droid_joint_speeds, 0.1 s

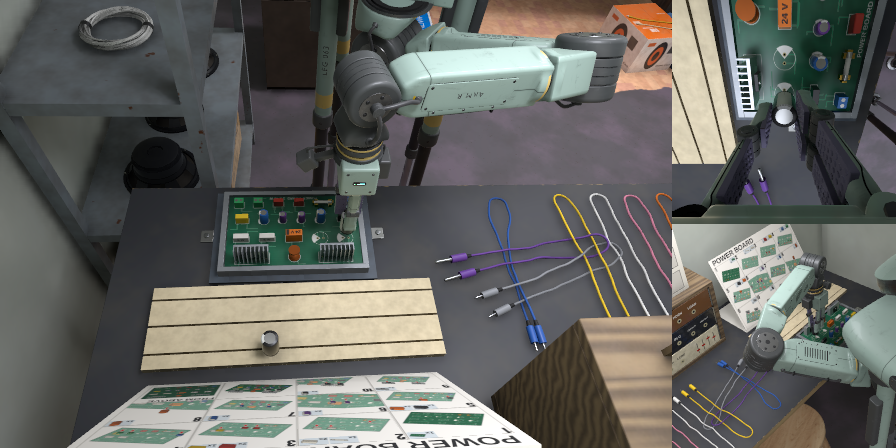R joints -66 109 71 125 64 94 12, 583 -11 89, 1 0 -100, -97 -24 -1, 23. Torso joints 567. Base. Camera 1051 11 694, -59 -5 -81, -18 98 6

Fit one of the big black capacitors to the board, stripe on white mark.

[0.00, -0.03, 0.06, 0.05, 0.06, -0.05, -0.03, 1.00, 0.000, 0.000, 0.000, 0.00]
